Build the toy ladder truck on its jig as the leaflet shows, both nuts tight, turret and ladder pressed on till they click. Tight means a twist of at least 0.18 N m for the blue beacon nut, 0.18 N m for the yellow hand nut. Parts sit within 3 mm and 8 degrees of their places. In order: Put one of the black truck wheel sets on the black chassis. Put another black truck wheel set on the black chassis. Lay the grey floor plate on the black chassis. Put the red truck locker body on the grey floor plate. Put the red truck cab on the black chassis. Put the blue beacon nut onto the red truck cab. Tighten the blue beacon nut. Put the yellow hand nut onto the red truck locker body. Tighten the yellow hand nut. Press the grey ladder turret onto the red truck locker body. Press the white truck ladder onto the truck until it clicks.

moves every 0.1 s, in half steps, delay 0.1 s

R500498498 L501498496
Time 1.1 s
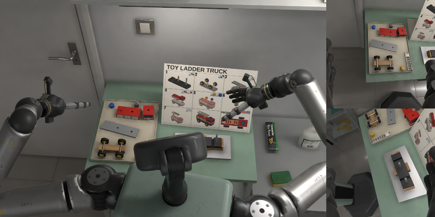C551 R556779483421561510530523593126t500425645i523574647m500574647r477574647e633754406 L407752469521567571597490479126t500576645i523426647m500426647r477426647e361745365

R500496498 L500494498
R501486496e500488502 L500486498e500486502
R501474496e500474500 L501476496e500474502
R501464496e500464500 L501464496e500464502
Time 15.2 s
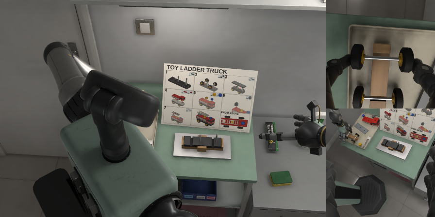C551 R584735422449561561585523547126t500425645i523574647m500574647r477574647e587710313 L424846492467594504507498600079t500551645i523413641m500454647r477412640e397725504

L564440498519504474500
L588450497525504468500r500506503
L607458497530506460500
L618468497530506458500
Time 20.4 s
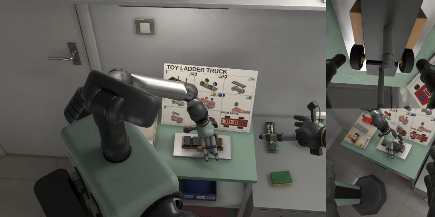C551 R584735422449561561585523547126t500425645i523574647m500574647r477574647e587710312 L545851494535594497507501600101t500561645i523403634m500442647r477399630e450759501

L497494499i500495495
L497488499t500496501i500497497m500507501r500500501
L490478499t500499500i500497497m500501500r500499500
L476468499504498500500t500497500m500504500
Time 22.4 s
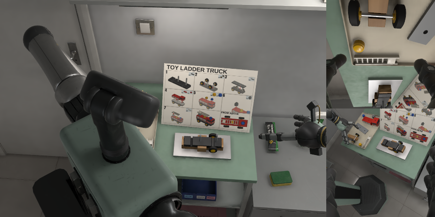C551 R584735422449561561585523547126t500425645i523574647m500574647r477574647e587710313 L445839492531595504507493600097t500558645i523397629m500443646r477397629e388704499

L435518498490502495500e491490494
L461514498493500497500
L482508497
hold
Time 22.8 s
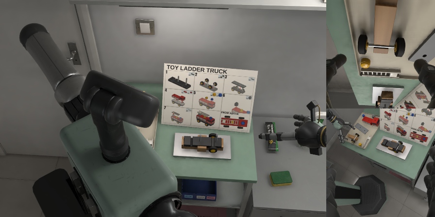C551 R584735422449561561585523547126t500425645i523574647m500574647r477574647e588710313 L435842492534594498508499600097t500558645i523397629m500443646r477397629e387703498

hold
L501500497
hold
L502502499
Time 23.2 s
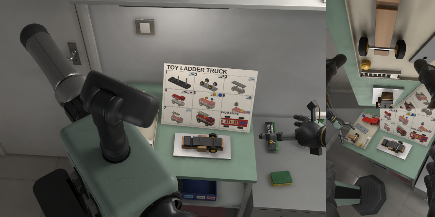C551 R584735422449561561585523547126t500425645i523574647m500574647r477574647e588710313 L435842492534594498507499600097t500558645i523397629m500443646r477397629e387703498

L504510500
L511522498
L520532497
L522534498502502499500
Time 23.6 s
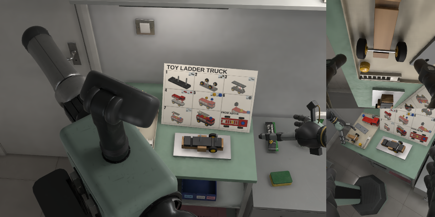C551 R584735422449561561585523547126t500425645i523574647m500574647r477574647e588710313 L438847492534594498507499600097t500558645i523397629m500443646r477397629e388709500

L518530498
L511522495
L505514497
L501506497
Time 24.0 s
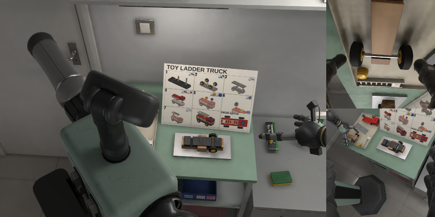C551 R584735422449561561585523547126t500425645i523574647m500574647r477574647e587710313 L441853492535594498508499600097t500558645i523397629m500443646r477397629e389715501

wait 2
Lt500498500m500502500
Lt500495500m500506500
hold
Lm500506500
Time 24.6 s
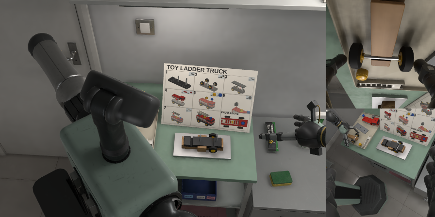C551 R584735422449561561585523547126t500425645i523574647m500574647r477574647e587710313 L441853492535594498508499600092t500556645i523397629m500446646r477397629e389715501

Lt500497500m500506500
Lm500506500
Lt500497500m500506500
Lt500501500m500502500
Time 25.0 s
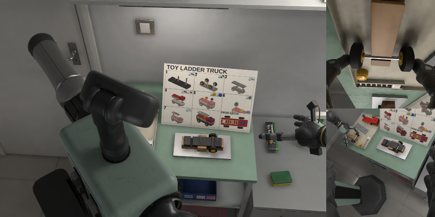C551 R584735422449561561585523547126t500425645i523574647m500574647r477574647e587710313 L441853492535594498508499600083t500554645i523397629m500452646r477397629e389715501

Lt500493501i500503502m500512500r500502501
Lt500484501i500506505m500524498r500504504
Lt500478499i500506505m500532495r500507506
L499494498i500506505r500507506
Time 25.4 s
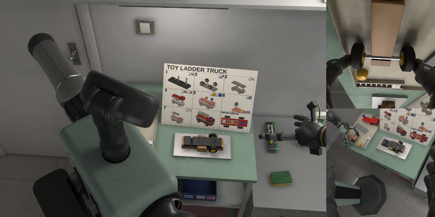C551 R584735422449561561585523547126t500425645i523574647m500574647r477574647e587710313 L441853492535594498508499600080t500553645i523401632m500454647r477401633e389715501

L499486498t500476498i500506505m500533494r500507505
L506472499501500502500i500507505r500506504
L516458499504500502500t500477498i500507504r500505503
L538448500509498504500i500507504r500506504
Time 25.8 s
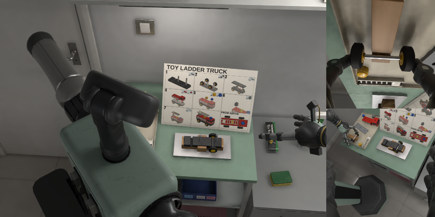C551 R584735422449561561585523547126t500425645i523574647m500574647r477574647e588710313 L442849492534594499508498600079t500552645i523408637m500454646r477409638e389711500

L559446501513498506500i500507504r500507504
L588452502519498507500i500507504
L608462503521496508500
L618470504517496504500i500507503r500503502
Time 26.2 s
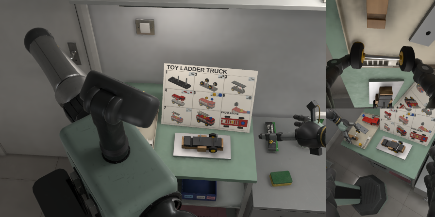C551 R584735422449561561585523547126t500425645i523574647m500574647r477574647e588710313 L457839493529595510506487599079t500551645i523416642m500454646r477416643e390713501

L625476507512498500500i500505503r500503502
L625486507505500497500
L622494507500500496500r500501500
L622498507494500494500
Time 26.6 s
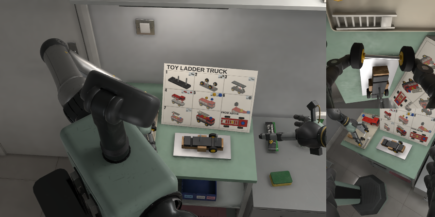C551 R584735422449561561585523547126t500425645i523574647m500574647r477574647e587710313 L484835494530594516505481598079t500551645i523421645m500454646r477419644e402731506

L616504505489502493500e581562513
L612512506483504496500r500501500
L600518506480504498500t500478499r500503501
L579524502483502499500
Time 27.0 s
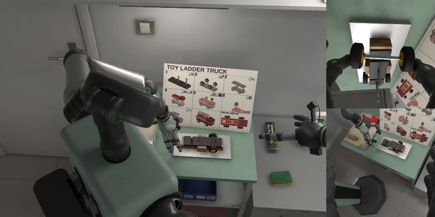C551 R584735422449561561585523547126t500425645i523574647m500574647r477574647e587710313 L512838496534594504506494600079t500552645i523422645m500454647r477420644e420744508

L558524502487502498500
L531518500492502498500
L512512500
L501508497
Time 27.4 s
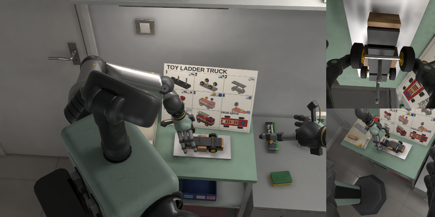C551 R584735422449561561585523547126t500425645i523574647m500574647r477574647e587710312 L521842497534594497507500600079t500552645i523422645m500454647r477422645e427749507

hold
hold
hold
L500504500
L499510498
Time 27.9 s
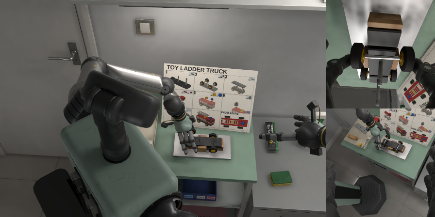C551 R584735422449561561585523547126t500425645i523574647m500574647r477574647e587710312 L521843497534594497507500600079t500552645i523422645m500454647r477422645e427749507

L500518496
L501524497
L501524497
L499518498
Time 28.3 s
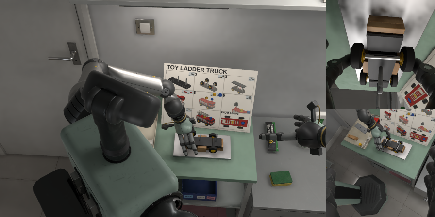C551 R584735422449561561585523547126t500425645i523574647m500574647r477574647e587710312 L521848497534594497507500600079t500552645i523422645m500454647r477422645e428752506

L499510498
L499504498
hold
hold
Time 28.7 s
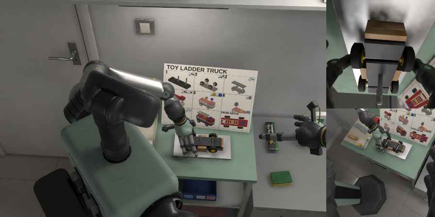C551 R584735422449561561585523547126t500425645i523574647m500574647r477574647e587710312 L521851496534594497507500600079t500552645i523422645m500454647r477422645e429752505

L499498498
hold
Lt500481499m500528496
Lt500485501i500501500m500521499r500501501
Lt500499504i500502501m500505503r500502501
Lt500515502i500503501m500489503r500503501
Lt500519500i500503501m500474500r500504501
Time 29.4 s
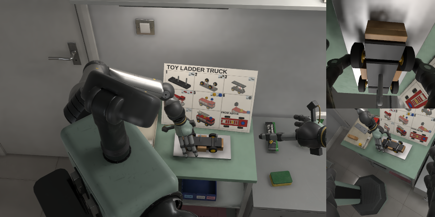C551 R584735422449561561585523547126t500425645i523574647m500574647r477574647e587710312 L521850496534594497507500600085t500555648i523424646m500452649r477423646e429752505

Lt500521498m500475498
hold
Lt500507498m500493498
hold
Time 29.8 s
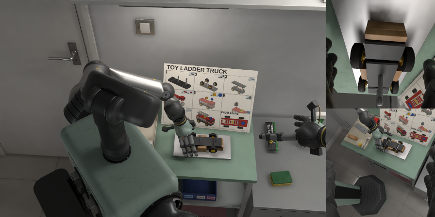C551 R584735422449561561585523547126t500425645i523574647m500574647r477574647e587710313 L521851496534594497507500600126t500575646i523426647m500428647r477426646e429752505

Lt500499499i500502500m500500499r500502500
L499492498t500496499i500505500m500505500r500506500
L497484499t500492500i500508500m500508500r500509500
L488472503506500501500t500490500i500510500m500510500r500510500
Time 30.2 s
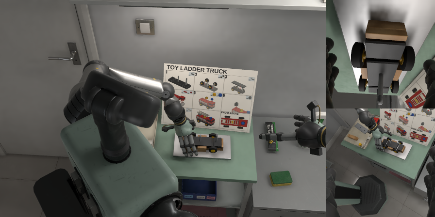C551 R584735422449561561585523547126t500425645i523574647m500574647r477574647e587710312 L521849496535594497507500600121t500571645i523431647m500432647r477432647e428752505

L471464506513500502500t500490500i500510500m500511500r500510500
L445460513527500502500t500492500i500511500m500511500r500511500
L422462518537500503500t500493500i500511500m500511500r500511500
L401470526544500506500t500494500i500511500m500511500r500512500
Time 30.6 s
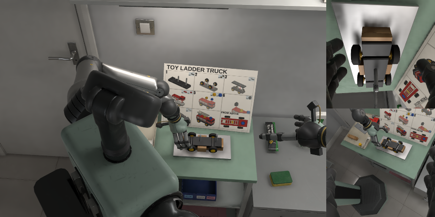C551 R584735422449561561585523547126t500425645i523574647m500574647r477574647e587710312 L510841500533593515507482598098t500561646i523444647m500445647r477445647e419745507

L387480530544502510500t500494500i500511500m500511500r500512500
L379488533537502514500t500493499i500511500m500511500r500512500
L382494533527504516500t500492499i500511500m500511500r500512500
L381498536516504518500t500491499i500511500m500511500r500512500
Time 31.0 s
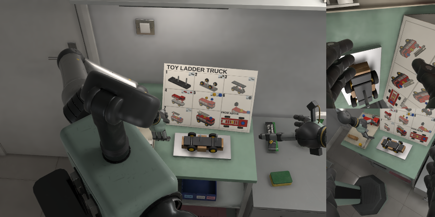C551 R584735422449561561585523547126t500425645i523574647m500574647r477574647e587710313 L485838507524589539513457589078t500553645i523457647m500458647r477459647e405735506

L378500536508504521500t500490500i500511500m500512500r500512500
L378504536495506522500t500490500i500510500m500505500r500505500
L381508536480508522500t500489500i500505500m500505500r500505500
L385512539465508519500t500490500i500504500m500504500
